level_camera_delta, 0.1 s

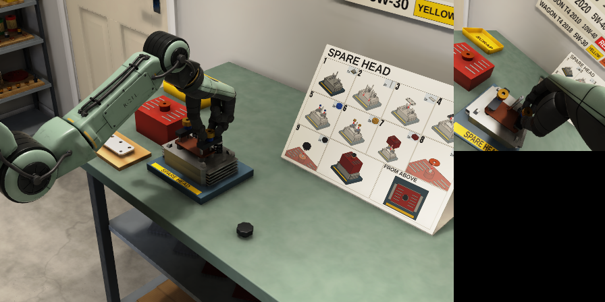R -43 647 1124, 1 100 0, 70 0 72, 16, tips 20 39 148, 31 75 150, 8 73 149, -13 49 73. Base. Camera 785, 0 53 85, 100 0 0

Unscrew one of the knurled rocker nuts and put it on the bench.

R500499500500466501485t501519493i498488496m500490496r500501498 B500500500
